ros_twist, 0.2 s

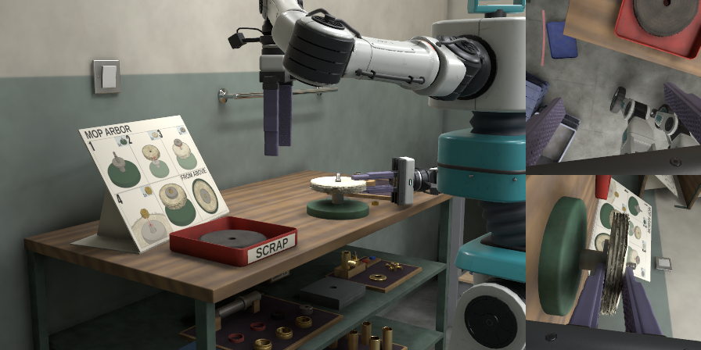R 509 -175 897, 51 86 0, 0 0 100, 22. L 320 371 1074, 0 0 -100, 50 -86 0, 128. Base. Camera -477 1291 1227, 66 -73 -17, -74 -67 -1

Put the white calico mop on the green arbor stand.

right_twist: {linear: {x: 0.000, y: 0.000, z: 0.000}, angular: {x: 0.00, y: 0.00, z: 0.00}}
right_gripper: {position: 0.047}
left_twist: {linear: {x: 0.000, y: 0.000, z: 0.000}, angular: {x: 0.00, y: 0.00, z: 0.00}}
left_gripper: {position: 0.128}
cmd_vel: {linear: {x: 0.000, y: 0.000}, angular: {z: 0.00}}
